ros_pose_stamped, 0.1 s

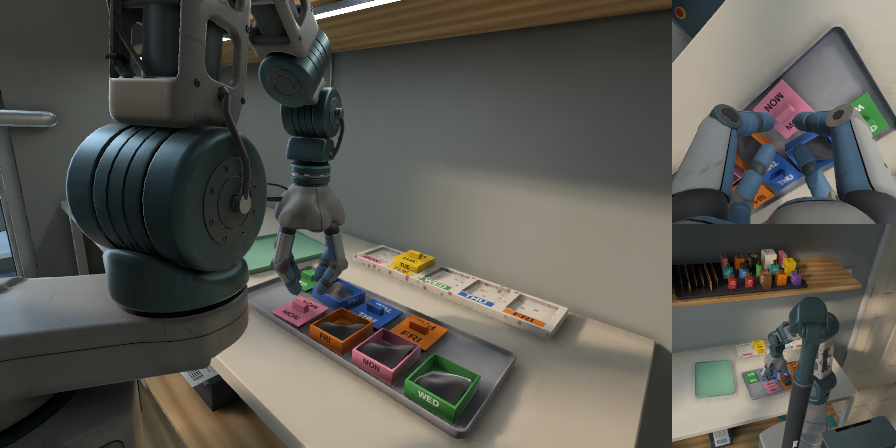R 447 28 850, 0 0 -100, 99 10 0, 38, tips 0 -28 157, 29 0 157, 0 28 157, -28 0 157. Base. Camera 94 -367 1102, 69 66 -28, 70 -71 5
pose: {position: {x: 0.4468, y: 0.0280, z: 0.8503}, orientation: {x: 0.669, y: 0.743, z: 0.000, w: 0.002}}
gripper: {position: 0.0375}
thumb: {thumb_x: 0.0000, thumb_y: -0.0282, thumb_z: 0.1571}
index: {index_x: 0.0289, index_y: 0.0000, index_z: 0.1570}
middle: {middle_x: 0.0000, middle_y: 0.0283, middle_z: 0.1573}
ring: {ring_x: -0.0284, ring_y: 0.0000, ring_z: 0.1574}
base: {forward: 0.0000, left: 0.0000, turn_left: 0.000}

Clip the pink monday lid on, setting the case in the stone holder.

pose: {position: {x: 0.4457, y: 0.0292, z: 0.8467}, orientation: {x: 0.669, y: 0.743, z: 0.000, w: 0.001}}
gripper: {position: 0.0371}
thumb: {thumb_x: 0.0000, thumb_y: -0.0280, thumb_z: 0.1570}
index: {index_x: 0.0290, index_y: 0.0000, index_z: 0.1571}
middle: {middle_x: 0.0000, middle_y: 0.0279, middle_z: 0.1574}
ring: {ring_x: -0.0289, ring_y: 0.0000, ring_z: 0.1575}
